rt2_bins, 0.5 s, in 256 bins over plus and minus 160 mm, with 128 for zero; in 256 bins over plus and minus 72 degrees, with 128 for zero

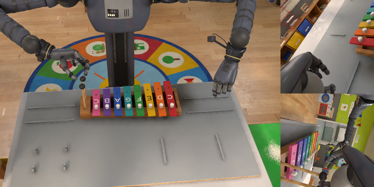R 433 -165 180, 73 50 -47, -51 85 10, 31, tips 14 22 125, 24 68 125, 7 69 125, -9 40 64, -21 39 57. L 522 375 140, 0 0 -100, -84 55 0, 14, tips 15 -27 124, 15 -68 126, 6 -43 74, -10 -40 66, -22 -39 59. Camera 1476 -10 1104, -70 6 -71, 7 100 1

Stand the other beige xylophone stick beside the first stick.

0 122 124 132 128 128 128 167 128 128 128 128 129 128 128 129 128 128 128 128 128 128 128 128 128 128 128 128 128 218 128 128 128 128 128 128 128 128 128 128 128 128 128 128 128
